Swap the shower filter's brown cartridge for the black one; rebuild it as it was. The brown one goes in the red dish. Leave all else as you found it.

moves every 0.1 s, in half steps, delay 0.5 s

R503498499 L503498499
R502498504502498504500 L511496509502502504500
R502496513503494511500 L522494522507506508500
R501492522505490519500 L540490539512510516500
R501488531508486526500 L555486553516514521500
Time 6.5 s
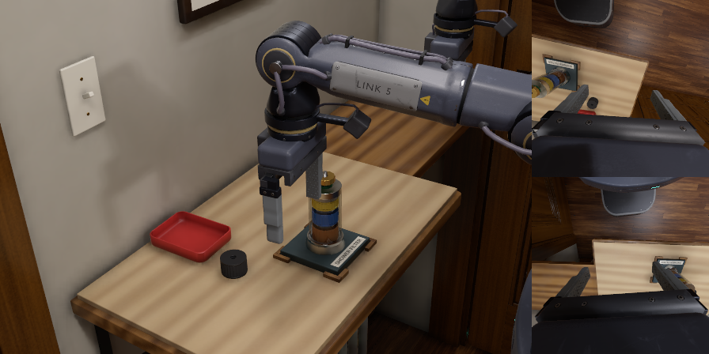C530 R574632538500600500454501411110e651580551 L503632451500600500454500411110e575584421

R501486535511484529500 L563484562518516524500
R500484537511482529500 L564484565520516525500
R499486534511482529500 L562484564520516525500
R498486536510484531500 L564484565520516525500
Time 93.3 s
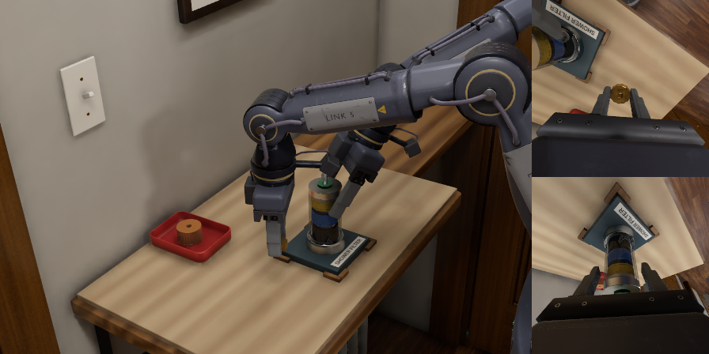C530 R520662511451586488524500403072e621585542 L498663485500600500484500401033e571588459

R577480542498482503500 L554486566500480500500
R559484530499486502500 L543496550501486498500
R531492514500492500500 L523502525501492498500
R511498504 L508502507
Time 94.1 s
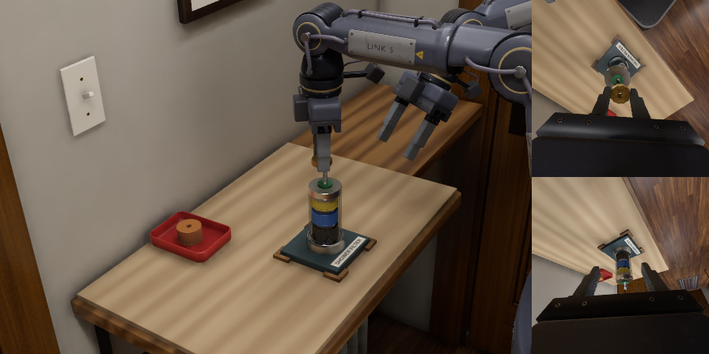C530 R551647526451584476544500410072e655581552 L517644509500600500508500400033e582586466

R501498498
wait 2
L501510498e505500507
L501522498
L503526499
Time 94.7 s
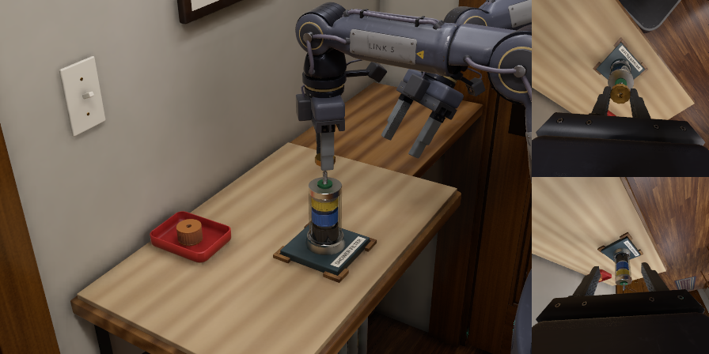C530 R552647527451584476545500411072e656581552 L517644510500600500510500400033e582586466

L501524498
L502522497
L501520498500502500500
L501510498500512500500
L503502499500528500500
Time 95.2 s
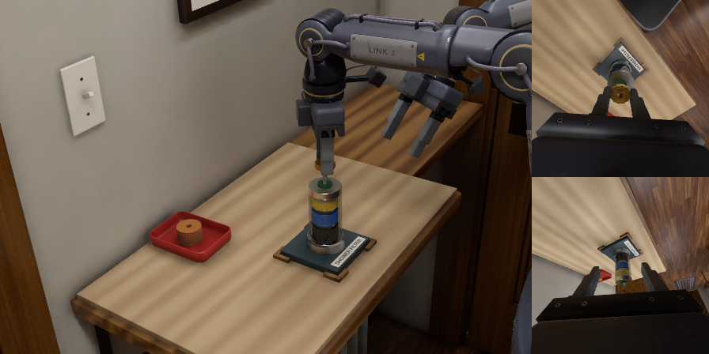C530 R552647527451584476545500411072e656581552 L517647510500600500510500400033e583586467

L502500501502560501500
L502500501502588501500
L503500499502602501500
R501498498 L503500499500606500500
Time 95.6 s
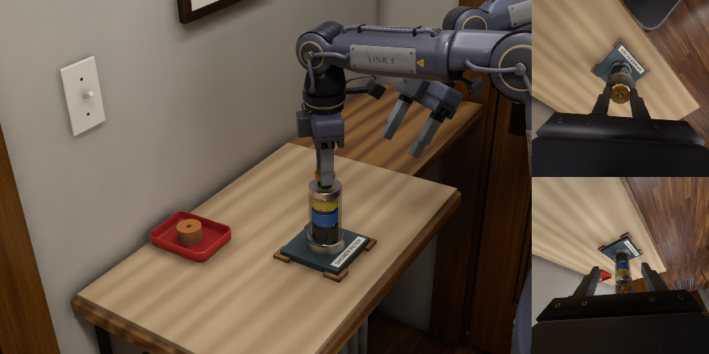C530 R552647527451584476545500411072e656581552 L517652510501600500507500400033e583586467

L503500499500606500500e486502485
L503500499500608500500
L503500499500606500500
L503500499500608500500
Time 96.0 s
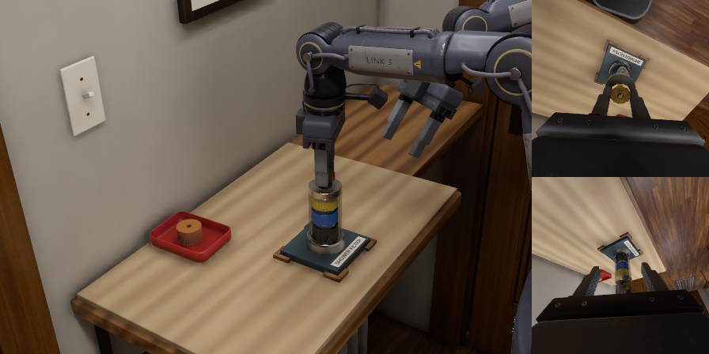C530 R552647527451584476545500411072e656581552 L517652510500600500461500408033e581585465

L503500499500608500500
L503500499500608500500
L502500501500606500500
L500500500500606500500e485502489
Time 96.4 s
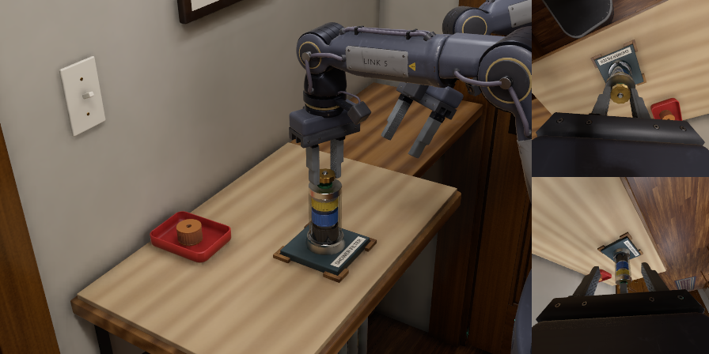C530 R552647527451584476545500411072e656581552 L517652510500600500408500460033e578585460

L500500500500608500500
L500500500500606500500
L500500500500608500500
L500500500500608500500
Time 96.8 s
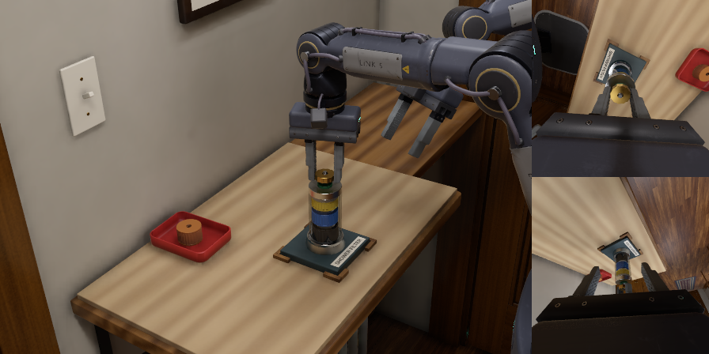C530 R552647527451584476545500411072e656581552 L517652510500600500406500535033e574586456

L500500500500606500500
L500500500500602500510
L500500500500570500500
L500500500500530500500
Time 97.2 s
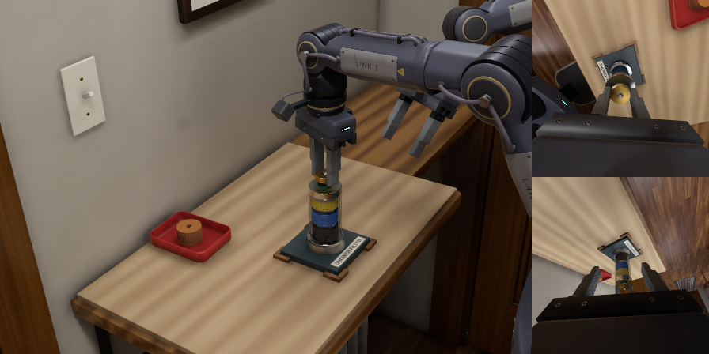C530 R552647527451584476545500411072e656581552 L517652510500600500457500590033e571586453

L502500501500508500500e504500505
L502500501500494500500
L502500501500454500500
L500500500500412500500
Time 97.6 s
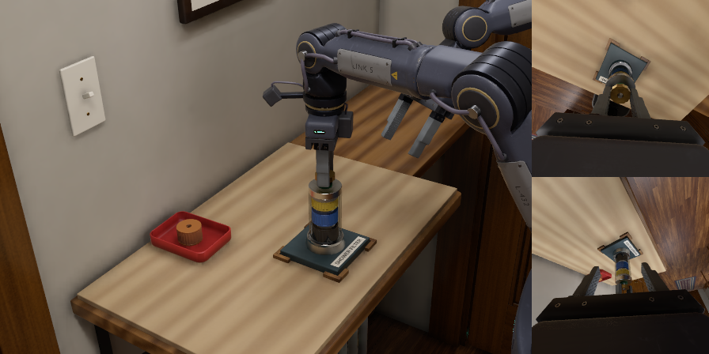C530 R552647527451584476545500411072e656581552 L517652510500600500531500595033e567587450

L501498498500390500500
L503498499500386500500
L501498498500388500500
L501500498500386500500e519496520
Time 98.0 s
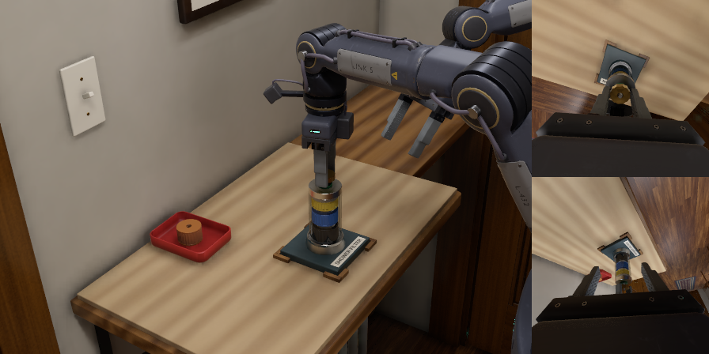C530 R552647527451584476545500411072e656581552 L517652510500600500531500595042e568587450

L501500498500384500500
L503498499500386500500
L503498499500386500500
L501498498500386500500
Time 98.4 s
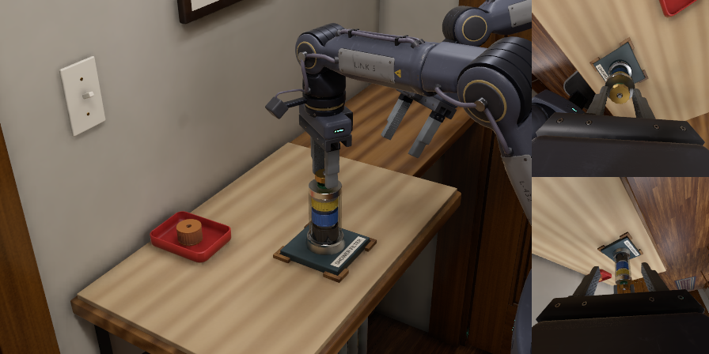C530 R552647527451584476545500411072e656581552 L517652510500600500456500590043e570587452

L501500498500386500500
L501498498500386500500e520500525
L504498498500388500500
L503498499500388500500
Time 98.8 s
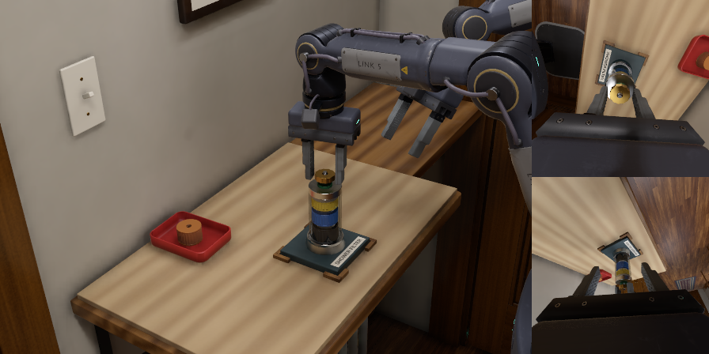C530 R552647527451584476545500411072e656581552 L517652510500600501404500529043e574586456

L501500498500388500500
L501500498500386500500
L503498499500388500500
L501498498500386500500e519506532
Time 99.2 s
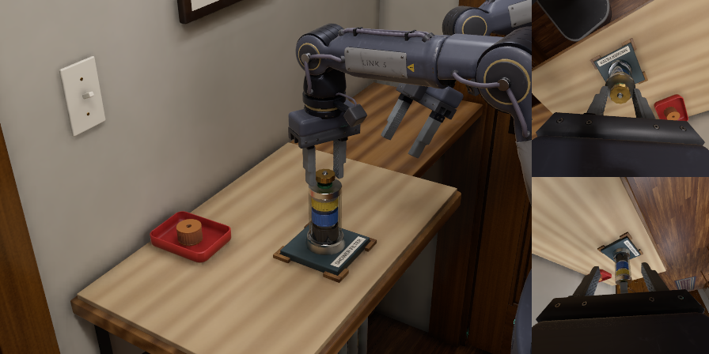C530 R552647527451584476545500411072e656581552 L517652510500600500414500449043e577585460

L501498498500386500500
L503498499500384500500
L503498499500388500500
L501500498500386500500e517512535
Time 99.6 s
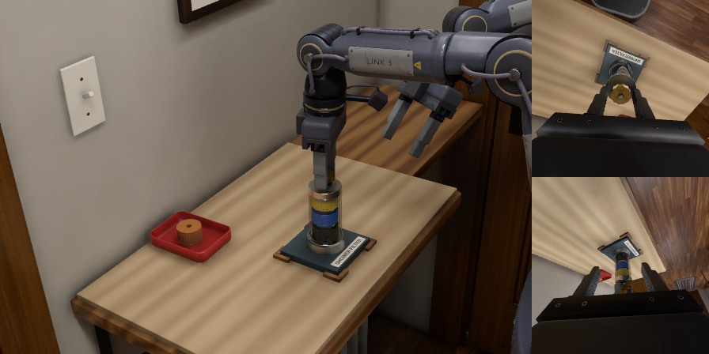C530 R552647527451584476545500411072e656581552 L517652510500600500478500402043e581585464

L501500498500388500500
L501500498500388500500
L501498498500388500500
L501498498500386500500e516518537
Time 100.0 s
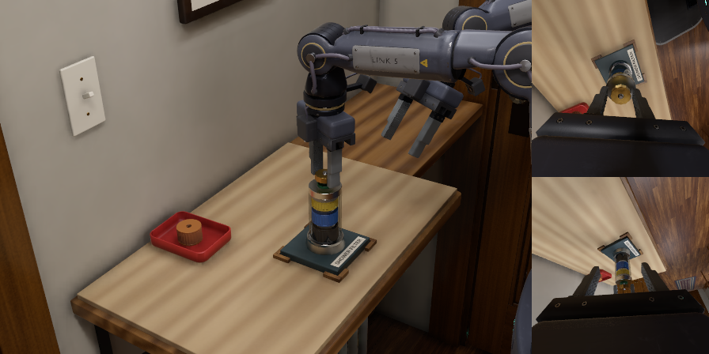C530 R552647527451584476545500411072e656581552 L517652510500600500556500417043e585587470

L501498498502388501500
L502500497500394500485
L502500497500426500500
L501500498500466500500
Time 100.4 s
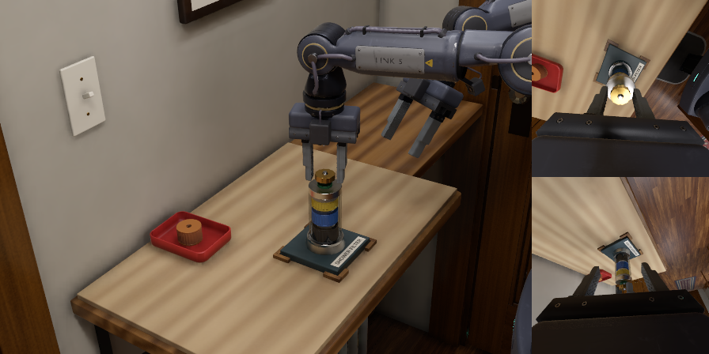C530 R552647527451584476545500411072e656581552 L517652510500600500599500484043e588589477

hold
L503498499500498500500
hold
hold
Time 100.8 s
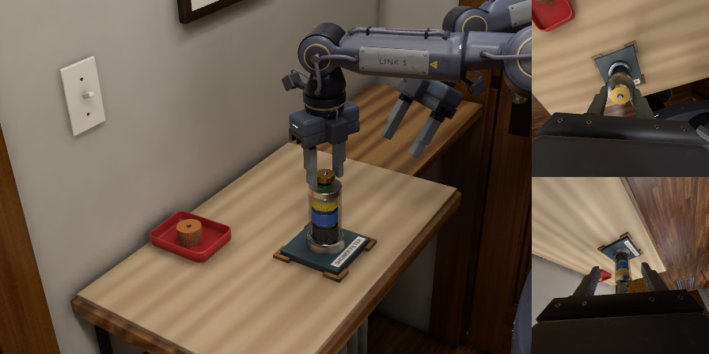C530 R552647527451584476545500411072e656581552 L517652510500600500582500558043e591592484

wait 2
L503498499500546500500
L503498499500592500500
L503498499500614500500e487484470
L501498498500614500500
L501498498500614500500
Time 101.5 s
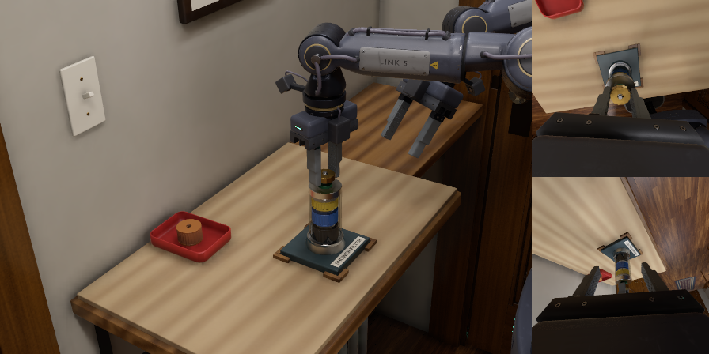C530 R552647527451584476545500411072e656581552 L517652510500600500577500564033e592593485

L501498498500614500500
L501498498500614500500
L501498498501614498500e482490471
L501498498501616498500
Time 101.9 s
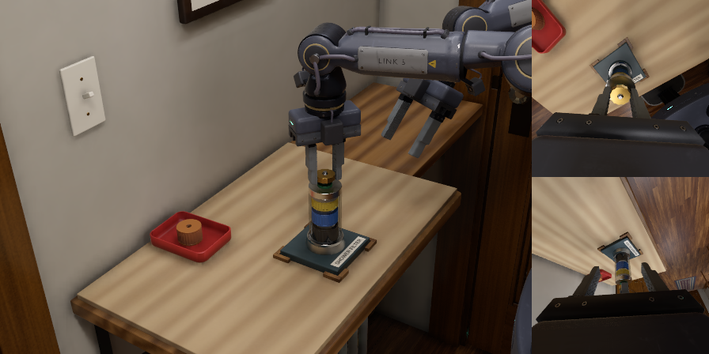C530 R552647527451584476545500411072e656581552 L517652510500600500598500518033e590591481

L501498498500616500500
L500498500500614500500
L500498500500612500500
L500498500502614501500e482498478
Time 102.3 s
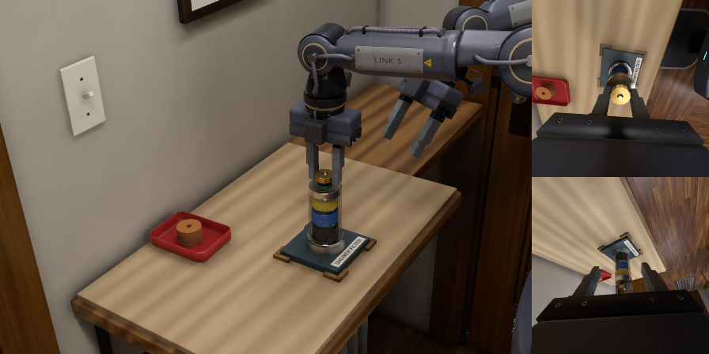C530 R552647527451584476545500411072e656581552 L518652510500600500581500441033e587588474

L500500500502616501500
L500500500500614500500
L500500500500614500500
L500500500502612501500
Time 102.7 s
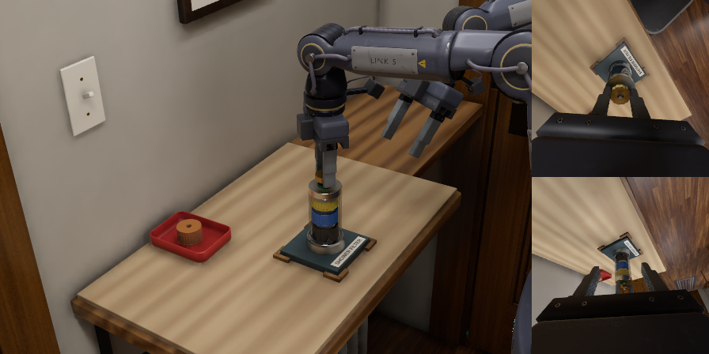C530 R552647527451584476545500411072e656581552 L518652510500600500512500401033e583586467

L502500501502616501500
L502500501500616500500
L502500501500614500500e484504488
L502500501501614498500
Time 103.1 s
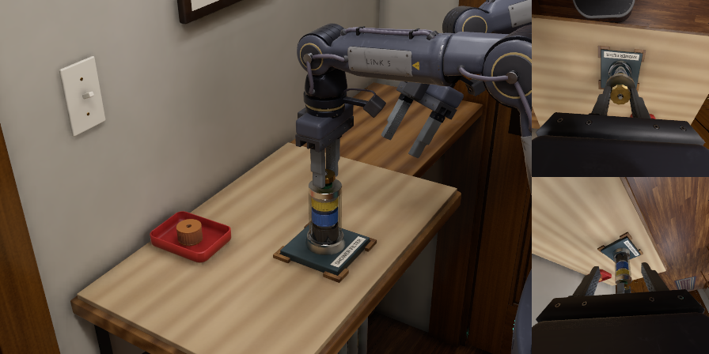C530 R552647527451584476545500411072e656581552 L518652510500600500435500424033e579585462

L502500501501612498500
L502500501500614500500
L502500501500616500500
L502500501500616500500
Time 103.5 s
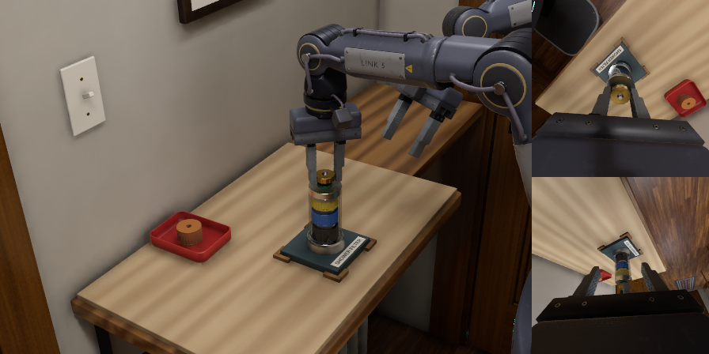C530 R552647527451584476545500411072e656581552 L517652510500600500400500495033e575585457

L503500502500616500500e485504489
L503500502501616498500
L503500499501608498510
L503500499500574500500
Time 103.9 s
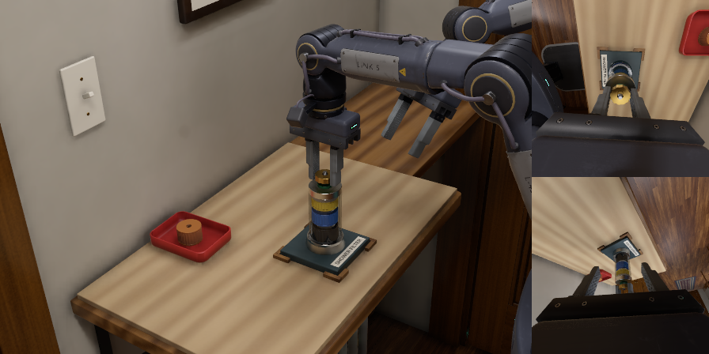C530 R552647527451584476545500411072e656581552 L517652510500600500428500569033e572586454

L503498499500534500500
hold
L503498499500494500500
L503500499500454500500
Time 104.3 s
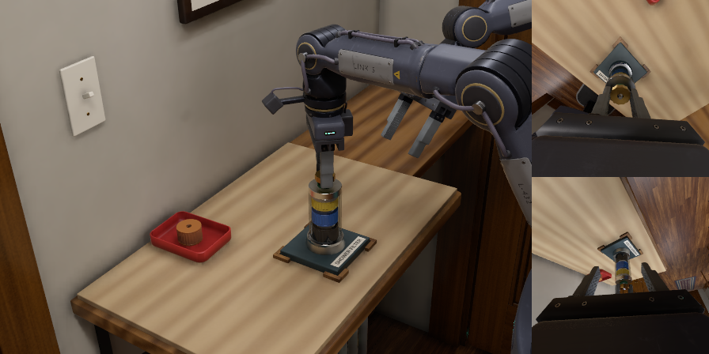C530 R552647527451584476545500411072e656581552 L517652510500600500501500600033e569587451

L503500499500414500500
L501500498500392500500e518494517
L501498498500386500500
L503498499500386500500
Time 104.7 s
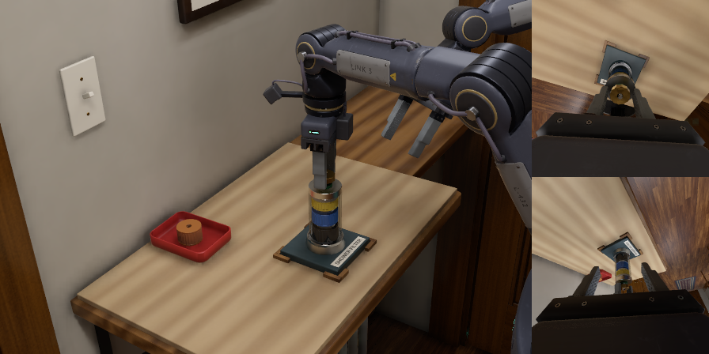C530 R552647527451584476545500411072e656581552 L517652510500600500535500594043e567588450

L501498498500386500500
L501500498500386500500
L501498498500386500500
L503500499500388500500e519498523
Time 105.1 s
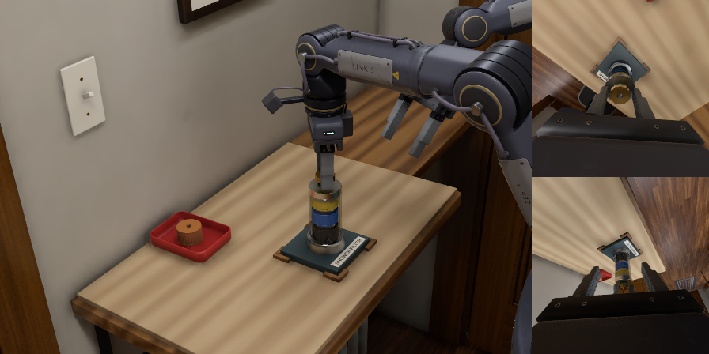C530 R552647527451584476545500411072e656581552 L517653510500600500474500597043e570586453

L503498499500386500500
L503498499500386500500
L501498498500386500500
L501500498500386500500
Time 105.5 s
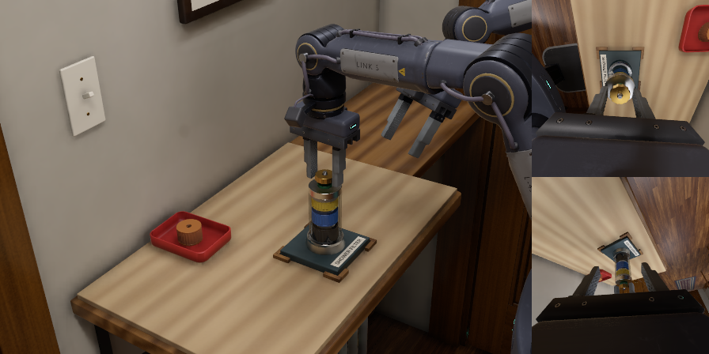C530 R552647527451584476545500411072e656581552 L517652510500600500417500556043e572586455

L501500498500388500500
L501498498500388500500e518502529
L503498499500386500500
L503498499500388500500
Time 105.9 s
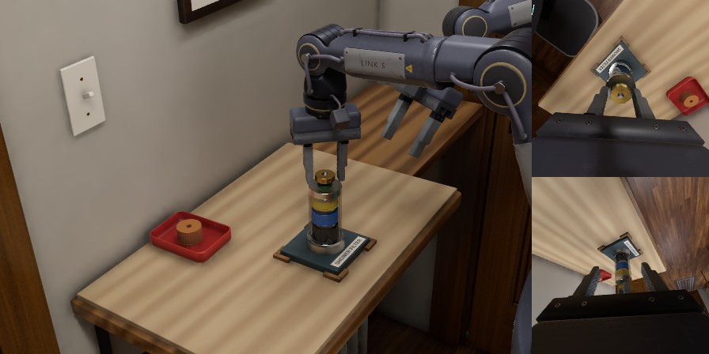C530 R552647527451584476545500411072e656581552 L517652510500600500402500478043e576585459

L501500498500386500500
L501500498500386500500
L503498499500384500500e519510534
L501498498500386500500
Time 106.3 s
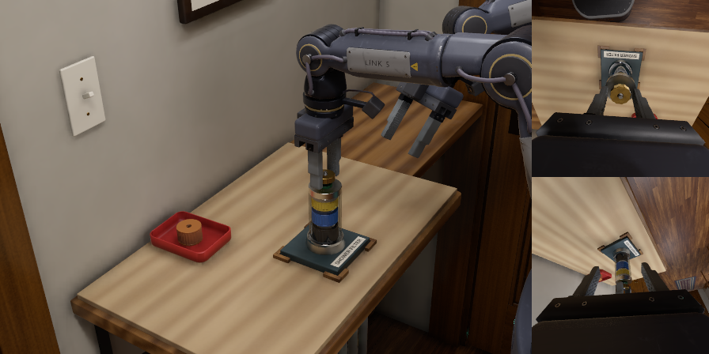C530 R552647527451584476545500411072e656581552 L517653510500600500450500414043e580585463

L501498498500388500500
L501500498500388500500
L501500498500386500500
L503498499500388500500e518516536
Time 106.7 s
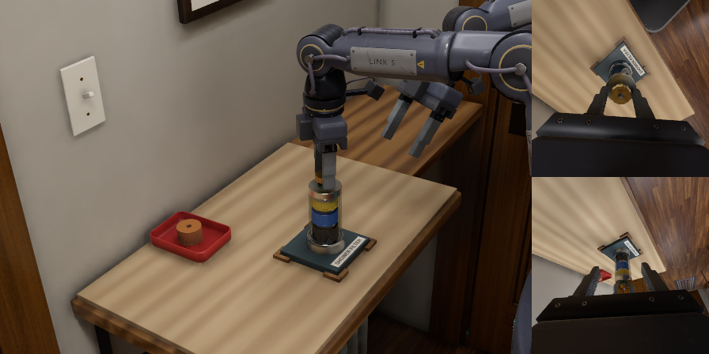C530 R552647527451584476545500411072e656581552 L517653510500600500528500404043e583586468

L502498497500384500500
L501498498500386500500
L501500498500394500485
L501500498500430500500
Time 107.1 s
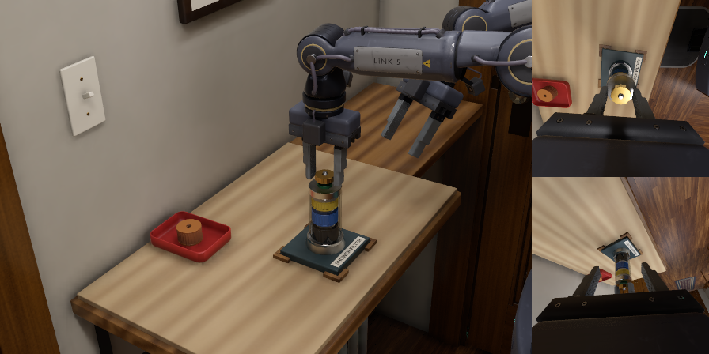C530 R552647527451584476545500411072e656581552 L517653510500600500593500464043e588589476

L504500498500468500500
L503498499500490500500
hold
hold
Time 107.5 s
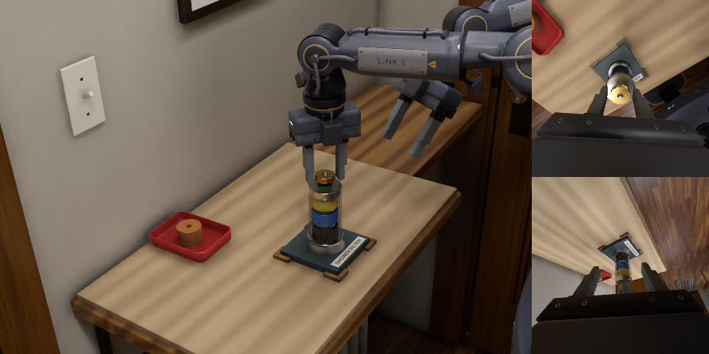C530 R552647527451584476545500411072e656581552 L517652510500600500590500544043e591593484

hold
hold
L504498498500546500500
L504498498500592500500e492486477
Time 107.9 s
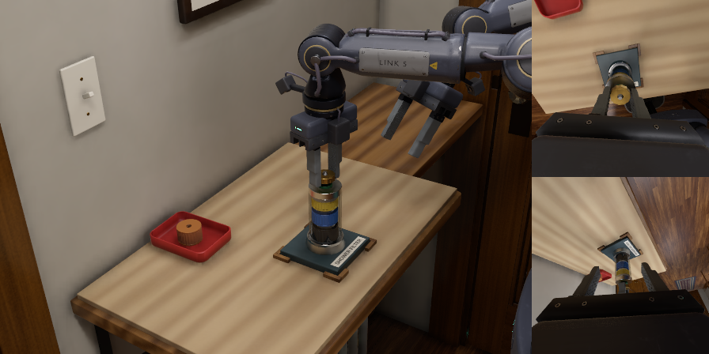C530 R552647527451584476545500411072e656581552 L517653510500600500577500564033e591593485

L504498498500614500500
L501498498500614500500
L501498498500616500500
L501498498502618501500
L501498498502616501500
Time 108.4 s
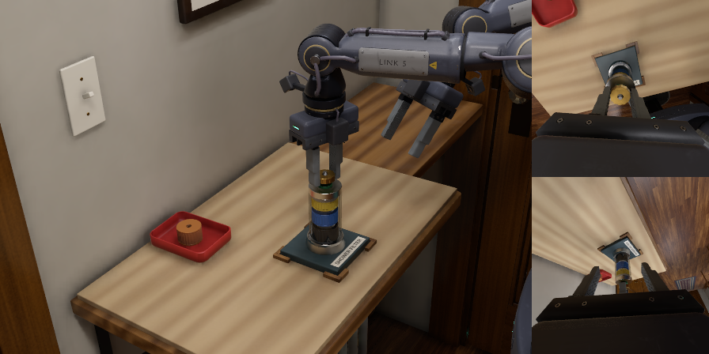C530 R552647527451584476545500411072e656581552 L517653510500600500588500547033e591593484

L501498498500614500500e482490471
L501498498500612500500
L501498498500614500500
L500498500500612500500
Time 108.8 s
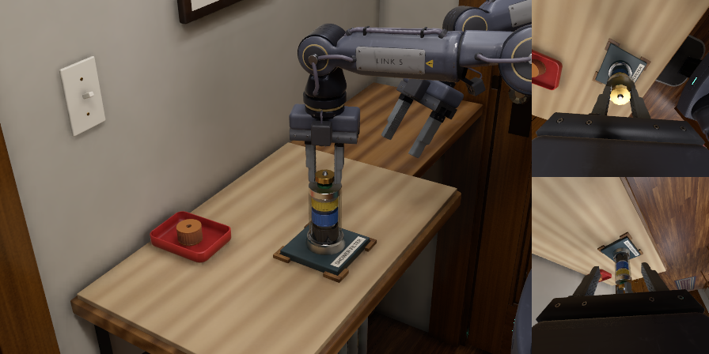C530 R552647527451584476545500411072e656581552 L517653510500600500595500468033e588589477

L500498500501614498500e481498477
L500498500500612500500
L500498500502614501500
L500498500502616501500
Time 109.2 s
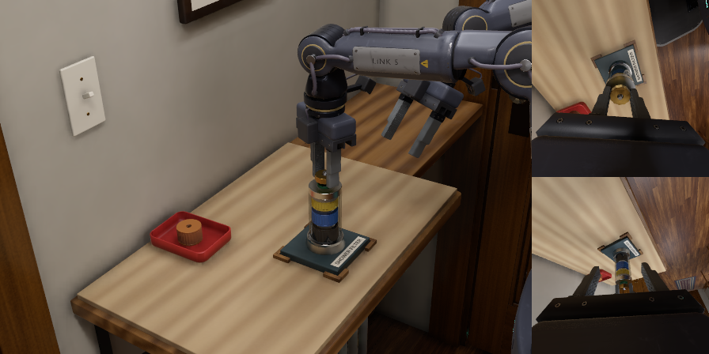C530 R552647527451584476545500411072e656581552 L518653510500600500541500409033e585587470

L500498500500616500500
L499498502500614500500
L499498502502614501500e484502484
L501498503503614499500
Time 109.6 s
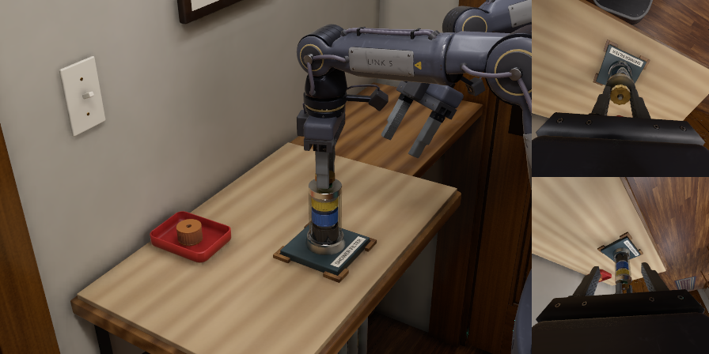C530 R552647527451584476545500411072e656581552 L518653510500600500462500407033e581586465

L501498503500612500500
L502498501500612500500
L502498501503614499500
L502498501503614499500
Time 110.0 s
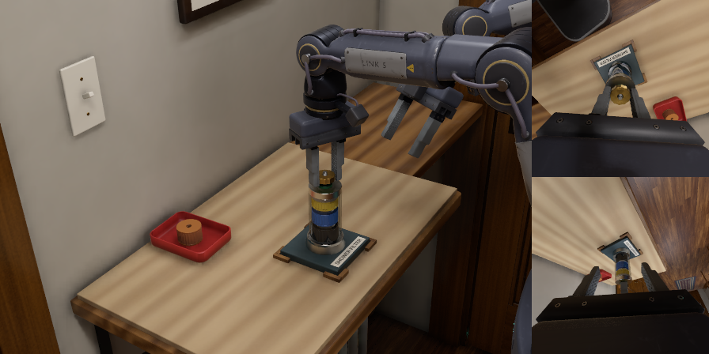C530 R552647527451584476545500411072e656581552 L517653510500600499406500466033e577585460

L503498502501614498500
L503498502500616500500e487504490
L503498502500614500500
L503498502500612500500
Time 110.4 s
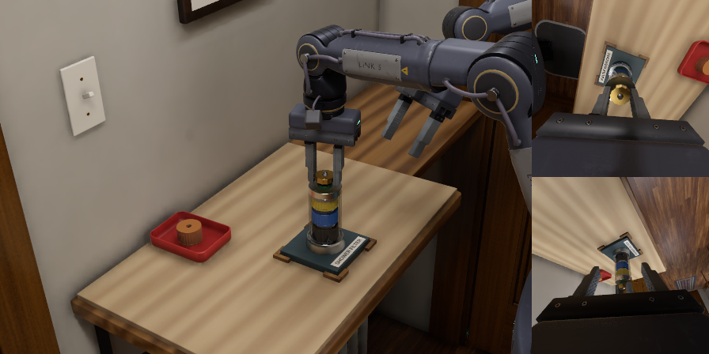C530 R552647527451584476545500411072e656581552 L517653510500600499410500544033e574586456

L504498500500606500510
L503498499500574500500
L503498499500534500500
hold
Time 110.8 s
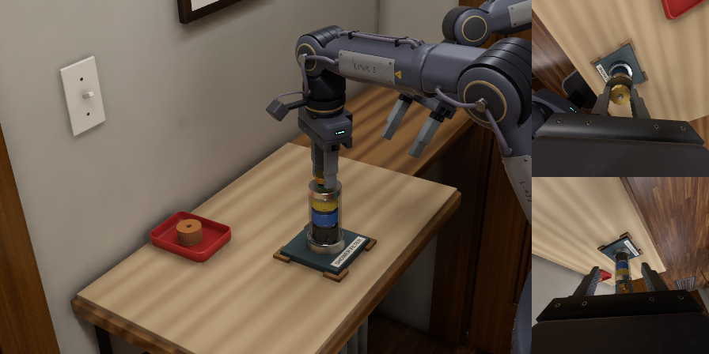C530 R552647527451584476545500411072e656581552 L517653510500600500481500598033e569587452

L503498499500494500500
L503500499500454500500
L503500499500414500500
L503500499500392500500e517494519
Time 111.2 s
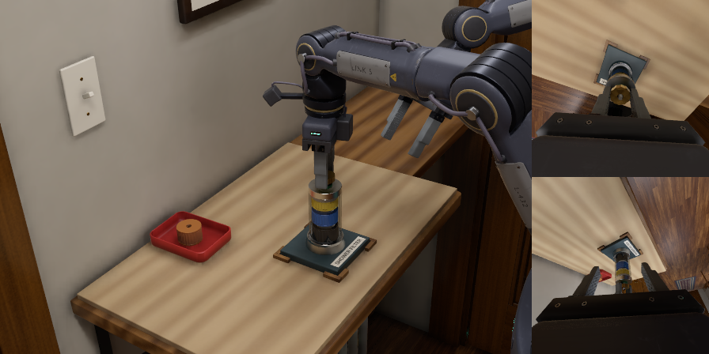C530 R552647527451584476545500411072e656581552 L517653510500600500534500594034e567588450

L501498498500386500500
L501498498500384500500
L501500498500386500500
L501500498500388500500
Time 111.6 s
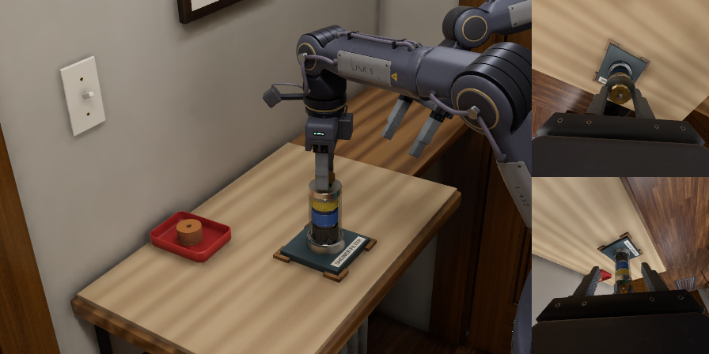C530 R552647527451584476545500411072e656581552 L517653510500600500514500599043e568587450

L503498499500386500500
L503498499500386500500e519498523
L501498498500386500500
L501498498500388500500
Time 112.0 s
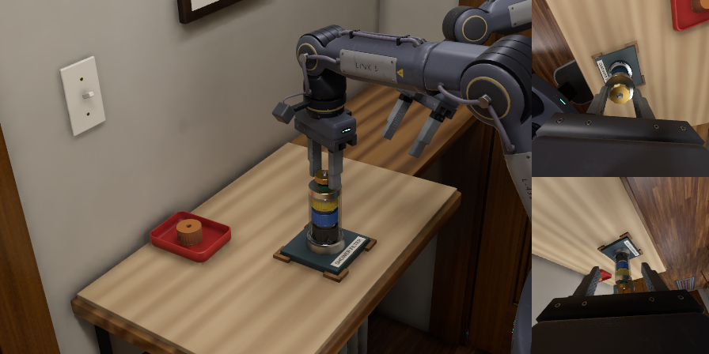C530 R552647527451584476545500411072e656581552 L517653510500600500438500578043e571586453

L501498498500388500500
L503500499500386500500
L503500499500384500500
L501498498500384500500e521502528
